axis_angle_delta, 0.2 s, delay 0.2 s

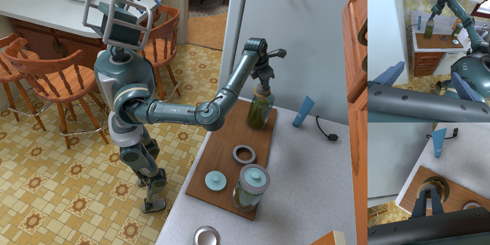R 591 -265 254, 44 0 -90, 1 -100 1, 13. L 219 288 404, 43 -71 -55, -85 -52 1, 110. Base. Camera 53 -895 862, 18 64 -75, 96 -28 -1

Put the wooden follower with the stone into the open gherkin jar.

right position: 0.9 -1.5 -0.6; gripper: 1.0
left position: 0.0 0.0 0.0
base: 0.0 0.0 0.0
